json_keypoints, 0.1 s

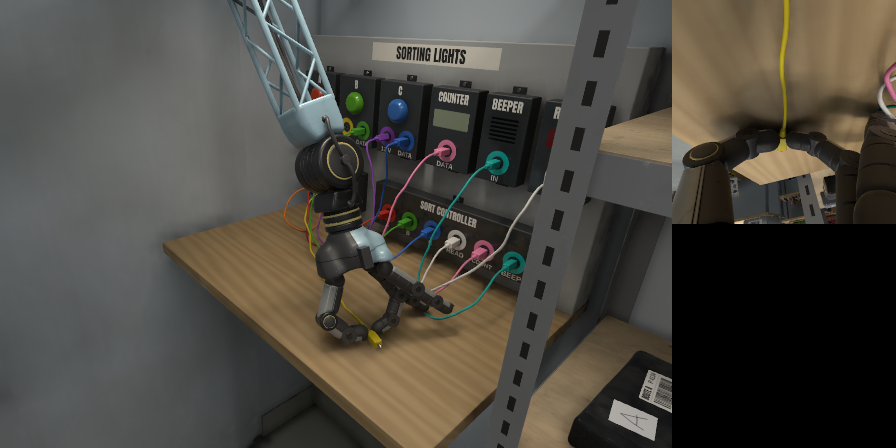R 659 -131 6, 4 -39 -92, 96 -25 15, 6, tips 0 -17 156, 30 115 165, 0 12 159, -30 124 158. Camera 255 -535 447, 57 71 -40, 79 -62 3
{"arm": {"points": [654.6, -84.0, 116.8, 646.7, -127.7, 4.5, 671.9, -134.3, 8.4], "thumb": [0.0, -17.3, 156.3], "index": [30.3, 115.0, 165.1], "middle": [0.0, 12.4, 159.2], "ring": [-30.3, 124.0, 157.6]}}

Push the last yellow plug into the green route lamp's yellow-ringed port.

{"arm": {"points": [643.4, -83.9, 129.6, 638.6, -128.4, 17.9, 657.7, -133.4, 20.8], "thumb": [0.0, 0.8, 145.0], "index": [30.3, 119.8, 160.7], "middle": [0.0, -17.8, 137.7], "ring": [-30.3, 126.2, 155.5]}}
